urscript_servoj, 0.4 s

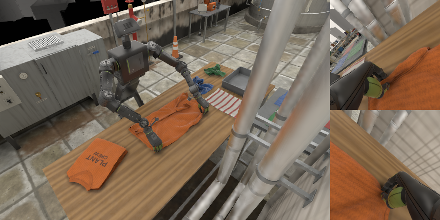R joints 81 38 -118 70 51 -30 66, 630 -272 16, 4 -1 -100, 100 0 4, 0, tips 16 45 121, 20 59 125, 4 59 124, -13 55 122, -28 56 109. L joints 53 32 -64 68 31 -54 51, 641 239 16, 3 0 -100, -99 -15 -3, 0, tips 17 -44 122, 22 -59 125, 5 -58 124, -12 -54 122, -28 -56 109. Torso joints 459. Base. Camera 1244 -748 1113, -54 49 -68, 70 71 -4
servoj([1.4208, 0.6597, -2.0561, 1.2208, 0.8857, -0.5167, 1.1495]) # right
rq_move(255) # right
set_thumb([0.016, 0.045, 0.121]) # right
set_index([0.020, 0.059, 0.125]) # right
set_middle([0.004, 0.059, 0.124]) # right
set_ring([-0.013, 0.055, 0.122]) # right
set_little([-0.028, 0.056, 0.109]) # right
servoj([0.9298, 0.5569, -1.1180, 1.1853, 0.5342, -0.9459, 0.8896]) # left
rq_move(255) # left
set_thumb([0.017, -0.044, 0.122]) # left
set_index([0.022, -0.059, 0.125]) # left
set_middle([0.005, -0.058, 0.124]) # left
set_ring([-0.012, -0.054, 0.122]) # left
set_little([-0.028, -0.056, 0.109]) # left
set_torso([0.459])
set_base([0.000, 0.000, 0.0000])

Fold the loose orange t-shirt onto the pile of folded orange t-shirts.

servoj([1.4201, 0.6584, -2.0567, 1.2187, 0.8870, -0.5163, 1.1485]) # right
set_thumb([0.019, 0.066, 0.111]) # right
set_index([0.020, 0.042, 0.119]) # right
set_middle([0.004, 0.050, 0.121]) # right
set_ring([-0.013, 0.054, 0.122]) # right
set_little([-0.028, 0.055, 0.109]) # right
servoj([0.9358, 0.5533, -1.1181, 1.1789, 0.5472, -0.9535, 0.8788]) # left
set_thumb([0.019, -0.066, 0.111]) # left
set_index([0.020, -0.040, 0.118]) # left
set_middle([0.005, -0.051, 0.121]) # left
set_ring([-0.012, -0.053, 0.122]) # left
set_little([-0.027, -0.054, 0.109]) # left
